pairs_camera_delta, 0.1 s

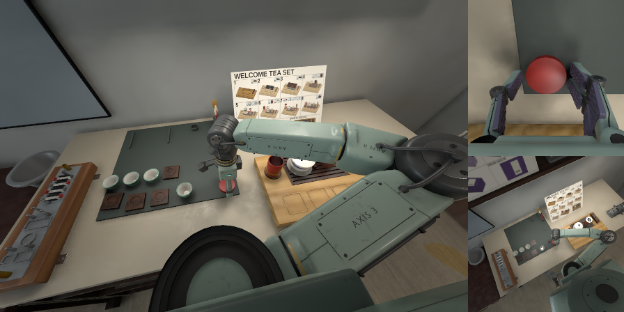R -24 101 571, 0 64 77, -20 -75 63, 71. Base. Head -11 50. Camera 530, 0 -64 -77

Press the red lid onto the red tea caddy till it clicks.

position x=+0 y=+0 z=+0 rotation rx=+0.0 ry=-0.1 rz=-0.1
